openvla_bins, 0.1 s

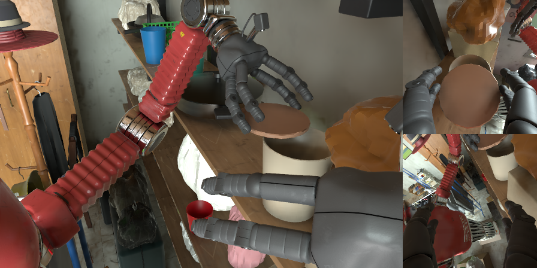R 74 87 289, -35 24 90, 90 34 26, 126, tips 18 -74 147, 18 74 147, -18 74 147, -18 -74 147. L 129 -44 540, 52 82 -25, -77 31 -56, 110, tips 18 65 148, 18 -61 149, -18 -67 147, -18 68 147. Camera 1961, 0 -87 -49

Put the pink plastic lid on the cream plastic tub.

128 128 128 128 128 128 255 128 128 128 128 128 128 128 128 128 128 128 128 130 130 126 128 128 128 224 128 128 128 128 128 128 128 128 128 128 128 128
